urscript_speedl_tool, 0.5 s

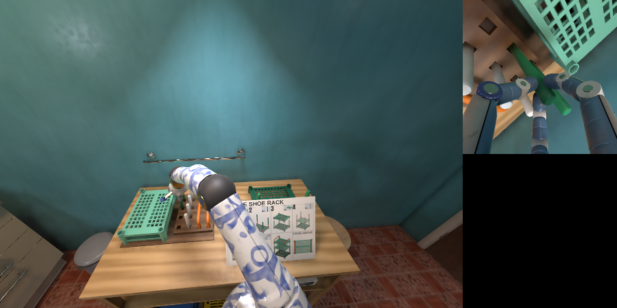R -294 664 584, -28 89 36, -37 -44 82, 12, tips 0 -11 145, 13 6 146, -14 8 146. Base. Camera 825, 0 56 83, 100 0 0

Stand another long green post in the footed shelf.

speedl(in_tool([0.009, 0.039, -0.083, 0.00, 0.00, 0.00]), a=5)
rq_move(234)
set_thumb([0.000, 0.000, 0.000])
set_index([0.000, 0.002, 0.000])
set_middle([0.000, 0.000, 0.000])
set_base([0.000, 0.000, 0.000])
